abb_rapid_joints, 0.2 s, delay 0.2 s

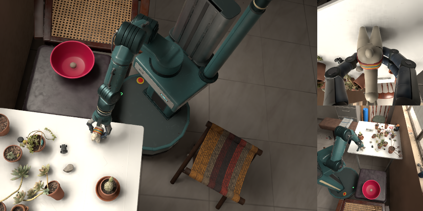R joints 78 -104 39 112 27 4 -120, 454 46 771, 36 21 -91, -50 87 0, 33, tips 0 -23 122, 10 24 123, -10 24 123. Torso joints 581. Camera 716 344 2061, -39 -17 -91, -74 65 20
MoveAbsJ [78.4,-104.0,39.1,112.2,26.5,4.3,-120.4], vmax, fine, tool0;
g_MoveTo 32.6;
Set_thumb [0.0,-23.3,121.9];
Set_index [9.7,23.6,123.1];
Set_middle [-9.7,23.7,122.8];
Set_torso [581.0];

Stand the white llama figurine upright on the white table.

MoveAbsJ [79.4,-104.8,39.7,111.1,26.9,4.9,-121.5], vmax, fine, tool0;
g_MoveTo 36.3;
Set_thumb [0.0,-25.8,122.0];
Set_index [9.7,25.9,123.1];
Set_middle [-9.7,26.0,123.0];
